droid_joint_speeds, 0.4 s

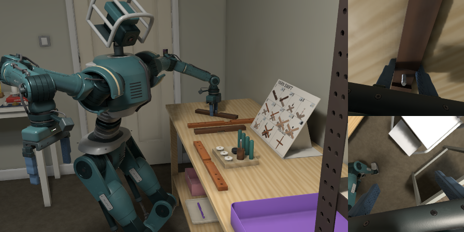R joints 44 123 -53 84 113 -88 -31, 196 -670 275, 0 0 -100, 0 -100 0, 110. L joints 105 96 -132 67 99 -65 135, 259 695 12, 0 0 -100, 25 97 0, 40. Torso joints 368. Base. Camera 781 -1296 659, -35 89 -31, 93 36 -3

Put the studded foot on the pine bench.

[0.00, 0.00, 0.00, 0.00, 0.00, 0.00, 0.00, 0.00, 0.00, 0.00, 0.00, 0.00, 0.00, 0.00, 0.00, 0.48, 0.000, 0.000, 0.000, 0.000]
